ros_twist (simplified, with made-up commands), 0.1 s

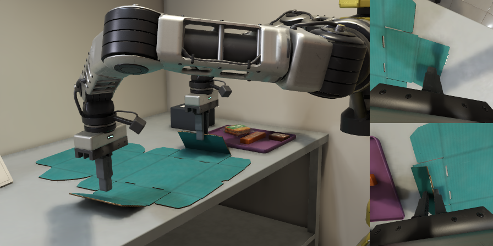R 499 -179 63, 1 0 -100, -1 100 0, 14. L 495 241 55, 0 -4 -100, 0 100 -4, 0. Base. Camera -148 971 406, 51 -83 -23, -86 -52 -3

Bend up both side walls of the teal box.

right_twist: {linear: {x: -0.002, y: 0.000, z: 0.003}, angular: {x: 0.00, y: 0.00, z: 0.00}}
right_gripper: {position: 0.000}
left_twist: {linear: {x: 0.000, y: 0.000, z: 0.000}, angular: {x: 0.00, y: 0.00, z: 0.00}}
left_gripper: {position: 0.000}
cmd_vel: {linear: {x: 0.000, y: 0.000}, angular: {z: 0.00}}
